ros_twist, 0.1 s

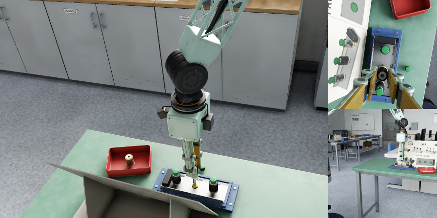R 687 487 113, 0 0 -100, -1 -100 0, 27. Camera 435 1161 921, 34 -70 -63, -93 -35 -11

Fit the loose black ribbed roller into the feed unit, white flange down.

twist: {linear: {x: 0.001, y: 0.000, z: -0.021}, angular: {x: 0.00, y: 0.00, z: 0.00}}
gripper: {position: 0.000}
